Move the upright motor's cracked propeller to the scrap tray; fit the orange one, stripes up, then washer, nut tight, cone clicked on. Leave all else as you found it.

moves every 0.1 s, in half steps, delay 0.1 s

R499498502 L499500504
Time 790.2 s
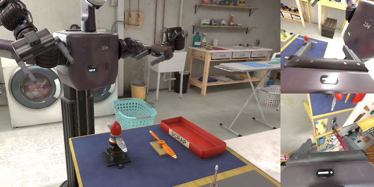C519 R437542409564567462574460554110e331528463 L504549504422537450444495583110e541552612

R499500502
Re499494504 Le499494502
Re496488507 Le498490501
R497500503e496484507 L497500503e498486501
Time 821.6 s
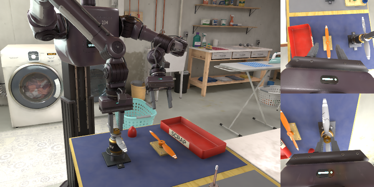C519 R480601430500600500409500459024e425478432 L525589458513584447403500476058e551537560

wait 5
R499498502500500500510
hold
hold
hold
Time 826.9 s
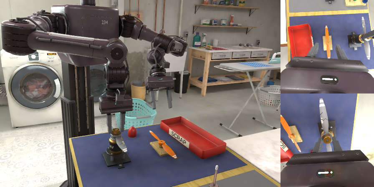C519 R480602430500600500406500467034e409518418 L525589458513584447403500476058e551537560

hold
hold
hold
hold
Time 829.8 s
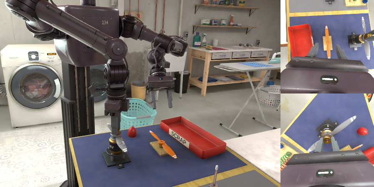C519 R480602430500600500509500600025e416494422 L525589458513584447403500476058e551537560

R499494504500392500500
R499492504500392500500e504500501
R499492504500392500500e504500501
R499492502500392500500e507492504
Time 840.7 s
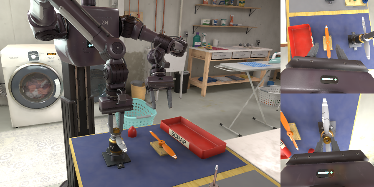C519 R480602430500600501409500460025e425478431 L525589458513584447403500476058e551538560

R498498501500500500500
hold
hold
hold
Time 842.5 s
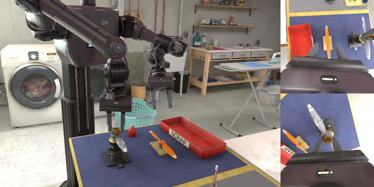C519 R480601430500600500400500507034e418488425 L525589458513584447403500476058e551538560

hold
hold
hold
hold
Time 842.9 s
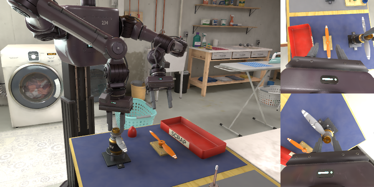C519 R480601431500600500403500523034e417491423 L525589458513584447403500476058e551538560

hold
hold
R498500501
hold
hold
R498498501500500500466
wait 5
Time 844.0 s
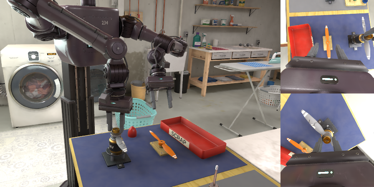C519 R480601430500600500403500522027e417491423 L525589458513584447403500476058e551538560

hold
R498498501500484500500
R498496501500456500500
R499494502500438500500
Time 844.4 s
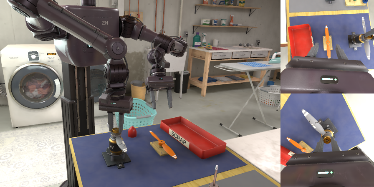C519 R480601430500600500402500517025e417491423 L525589458513584447403500476058e551538560

R499494502500434500500
R499496502500452500500
R498496501
hold
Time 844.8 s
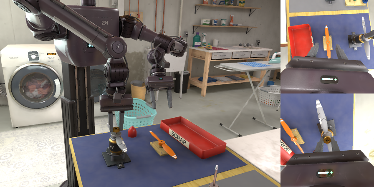C519 R480600431500600500404500474025e418488425 L525589458513584447403500476058e551538560

R498498501501500498500
hold
hold
R499488502498502499500
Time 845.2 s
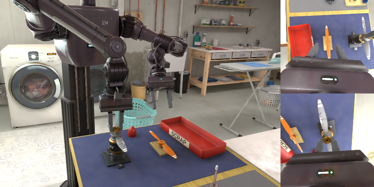C519 R480600431500600501404500472025e418488425 L525589458513584447403500476058e551538560

R499470502499504498500
R488466505502512494500
R468476511503522488500
R451486517504528485500
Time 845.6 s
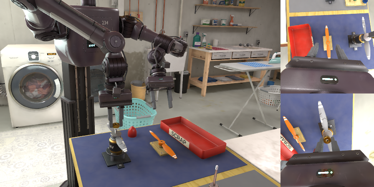C519 R479596431503600501403503477025e414485425 L525589458513584447403500476058e551538560

R442494521505532483500
R437498521505532483500e391540487 L487500494
R437498521505532483500e379558494 L473502484500502500500
R437500521505532483500e381570507 L455504470500506500500
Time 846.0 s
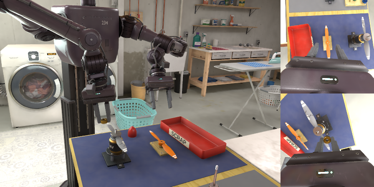C519 R467594435516599502401516500025e391490421 L524589458513584447403500476058e551538559

R440502520503532482500e384574520 L437508459498508499500
R447508518503532482500e390568533 L422510452498508499500
R451514517505532483500e404558543 L417510449498510499500
R460520515505532483500e413550548 L417510449496510499500
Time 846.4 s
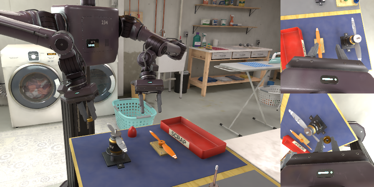C519 R454595439530595499408529525025e364506426 L511591449510583446402500481058e547541547

R467526513503532482500 L419508449496510499500
R474536511503532482500 L424508453498510499500
R483542508505530483500 L431508459498508501500
R490544505504528485500 L444506465498506501500
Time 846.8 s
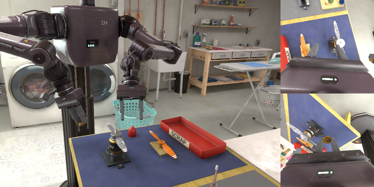C519 R446601441542591493422540548025e346515438 L492594436507582444401501489058e538543531

R494546505502526486500e491500508 L454506472498506499500
R498542501501522488500e501498498 L466502482
R500536500503518488500e507502492 L478500489
R502526501502514492500e509502490 L487500494499502502500
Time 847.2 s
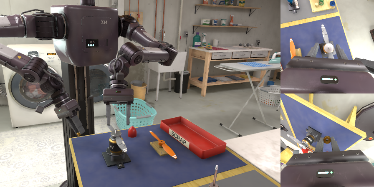C519 R445612441549586487437545564025e343516442 L482595429504582443400500493058e532544523

R499516502500510494500e509504492
R501508504
R501502504
R499498502500502500500
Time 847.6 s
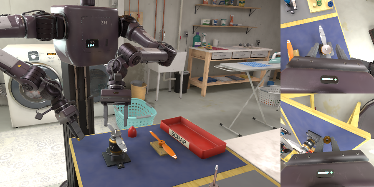C519 R445616441552584484445548569025e344517440 L480595428503582443400500494058e531544522

R499498502
R499498502500500500500
L501506504
L501520504
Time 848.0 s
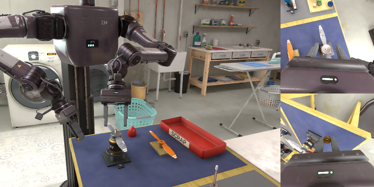C519 R445616441552584483445547569025e344517440 L480595428503582443400500494058e531544522

L501528504
L501526502
L501522502
L501516504
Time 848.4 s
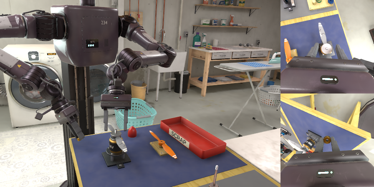C519 R445616441552584483445547569025e344517440 L480601428503582443400500494058e531545524

L501508504
hold
hold
L499498504498500499474
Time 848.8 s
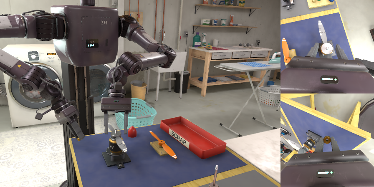C519 R445616441552584483445547569025e344517440 L480603428503582443400500494058e531546524

hold
L501498502500500500500
L501498502
hold
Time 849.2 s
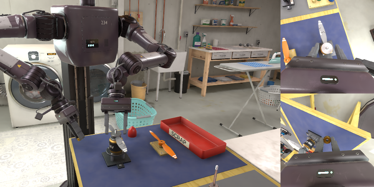C519 R445616441552584483445547569025e344517440 L480603428503582442400500494047e531546524

hold
hold
L499488502500500500492
L499474502
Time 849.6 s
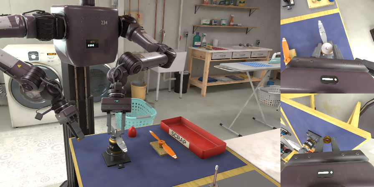C519 R445616441552584483445547569025e344517440 L480603428503582442400500494038e531546524

L511462512
L531458524
R501498504 L557470542
L572484554
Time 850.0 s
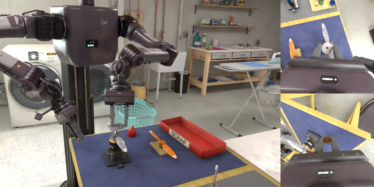C519 R444616441552584483445547569025e344517440 L485595431503582442400500494038e533544526

L579508557
L576528554
L555552541
L529574523
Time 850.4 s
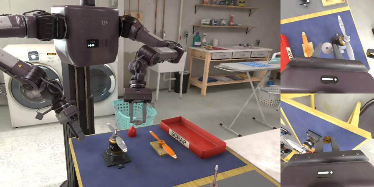C519 R445616441552584483445547569025e344517440 L502599443503582442400500494038e544543542

L511582512
L503578505
L501568502
L501558502
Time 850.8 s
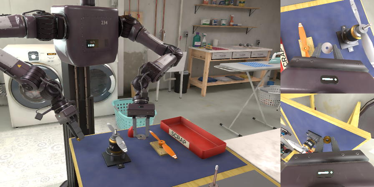C519 R445616441552584483445547569025e344517440 L504617445504582443400500494038e544549549

L501546504
L499536504
L497528503
L499518502
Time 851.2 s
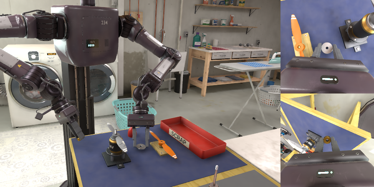C519 R445616441552584483445547569025e344517440 L504627445503582443400500494038e542552549

L501508502
hold
hold
L501504504500500500516
hold
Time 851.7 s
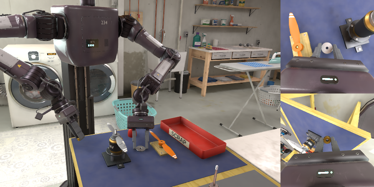C519 R445616441552584483445547569025e344517440 L504629445503581442400500494038e541553549

hold
hold
hold
hold
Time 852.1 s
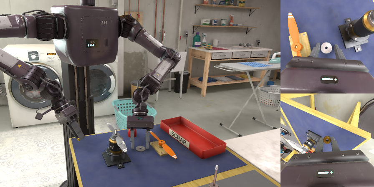C519 R445616441552584483445547569025e344517440 L503629445503581442400500494053e541553550

L510500503
L510484503
L505464504
R499498504 L499438504500496500500
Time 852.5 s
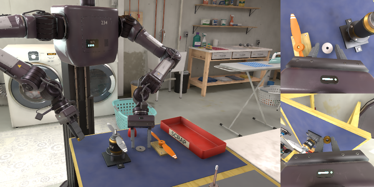C519 R445616441552584483445547569025e344517440 L504626445503581442400500494054e542552550

L499420502500490500500
L499412502500488500500
L494410498500486500500
L481414488502484501500
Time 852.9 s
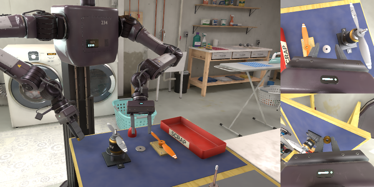C519 R445616441552584483445547569025e344517440 L504609445508581442401500487054e544549549

L464428475502484499500
L444452463501484498500
L433474458500486500500
L436490462500488500500
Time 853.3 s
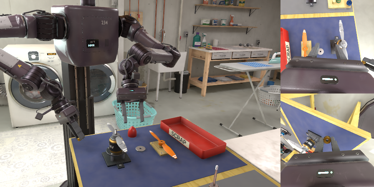C519 R445616441552584483445547569025e344517440 L494596438515582444403500475054e537547534

L446496470500490500500
L457500475500492500500
L466502480500492500500
L476506489
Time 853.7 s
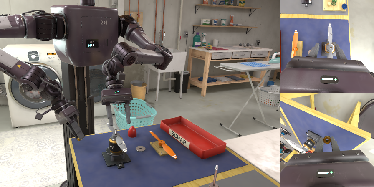C519 R445616441552584483445547569025e344517440 L483596430519582446405500468054e526547520

L487506496
L496504499
hold
L499498504
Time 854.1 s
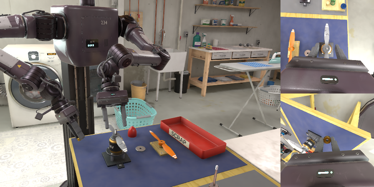C519 R445616441552584483445547569025e344517440 L481597429520582446406500466054e523548517

hold
L499500504500500500490
L499512504
L501526504500498500500
L501530504
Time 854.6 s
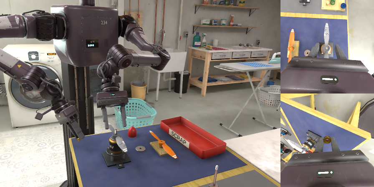C519 R445616441552584483445547569025e344517440 L480598429519582446406500466050e523548518

L501528502498498499500
L501522502498498499500
L501512504500498500500
L499504504
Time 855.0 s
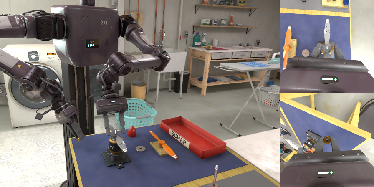C519 R445616441552584483445547569025e344517440 L481605429521582446406500465044e523549519

hold
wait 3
L501498502
L503498503
hold
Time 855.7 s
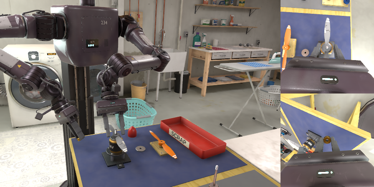C519 R445616441552584483445547569025e344517440 L481605429521582446407500464044e523549519

hold
L499498504500500500475
hold
hold
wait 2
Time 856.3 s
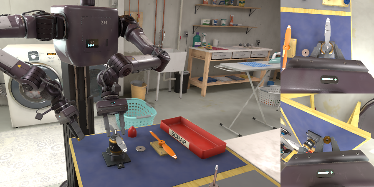C519 R445616441552584483445547569025e344517440 L481605429521582447407500464044e523549519

hold
hold
L501486502
L501470502
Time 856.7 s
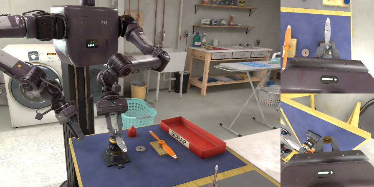C519 R445616441552584483445547569025e344517440 L481605429521582447407500464026e523549519

L508452507498500499490
L519438512
L550448527e532478513
L581474544e568458539
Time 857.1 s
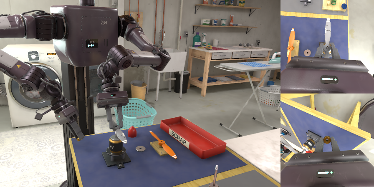C519 R444616441552584483446547569025e344517440 L482596429521581446406500465026e524548518

L596494551e581456559
L596500551502502501500
L592500550
L590498547
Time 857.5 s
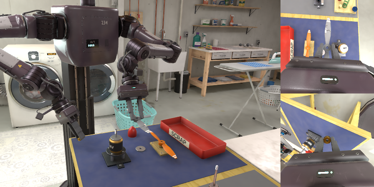C519 R445616441552584483445547569025e344517440 L502593440521582446406500465026e539541531

L592498550500502500500
L596498551
L596498551e525498593
L596500551
